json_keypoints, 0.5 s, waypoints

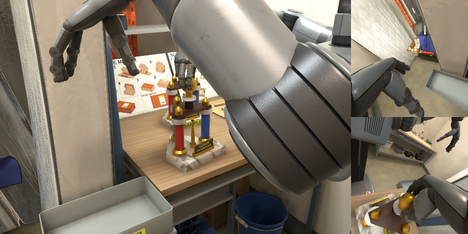R 490 39 268, 1 0 -100, -54 84 -1, 48, tips 17 14 124, 26 79 124, 6 79 125, -13 40 59. L 291 441 408, 0 -1 -100, -64 -77 1, 96, tips 17 13 122, 29 -106 123, 6 -107 125, -18 -107 121. Base. Camera -162 645 509, 71 -59 -38, -65 -76 -3
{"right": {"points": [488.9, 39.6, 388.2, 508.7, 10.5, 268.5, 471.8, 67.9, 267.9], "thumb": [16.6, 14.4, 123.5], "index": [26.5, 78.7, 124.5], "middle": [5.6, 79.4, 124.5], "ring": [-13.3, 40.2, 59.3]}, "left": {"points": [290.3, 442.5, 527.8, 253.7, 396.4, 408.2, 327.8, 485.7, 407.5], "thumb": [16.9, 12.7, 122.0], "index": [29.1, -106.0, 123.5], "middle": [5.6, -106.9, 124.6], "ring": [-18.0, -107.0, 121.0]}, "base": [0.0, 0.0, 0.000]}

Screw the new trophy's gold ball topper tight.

{"right": {"points": [490.3, 39.4, 388.1, 480.8, 14.2, 268.1, 501.9, 63.6, 268.1], "thumb": [17.0, 21.0, 122.9], "index": [25.6, 73.3, 123.9], "middle": [5.6, 75.0, 123.8], "ring": [-13.2, 41.2, 57.6]}, "left": {"points": [290.8, 442.5, 527.8, 254.2, 396.6, 408.2, 328.3, 485.8, 407.5]}}
